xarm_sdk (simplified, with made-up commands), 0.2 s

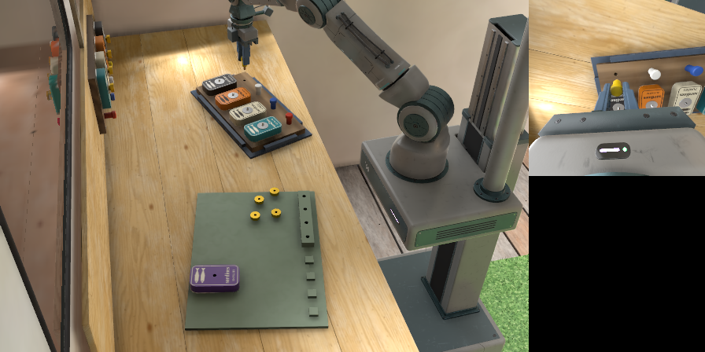R 417 -555 107, -1 1 -100, -29 96 1, 21. Base. Camera 767 1180 1174, -17 -73 -66, -97 24 -1
arm.set_servo_cartesian([416.7, -555.4, 106.6, 179.5, -0.2, -163.4])
arm.set_gripper_position(160)
base.move(0.0, 0.0, 0.0)

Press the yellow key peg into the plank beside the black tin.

arm.set_servo_cartesian([416.9, -557.7, 93.2, 179.9, -0.1, -163.5])
arm.set_gripper_position(147)
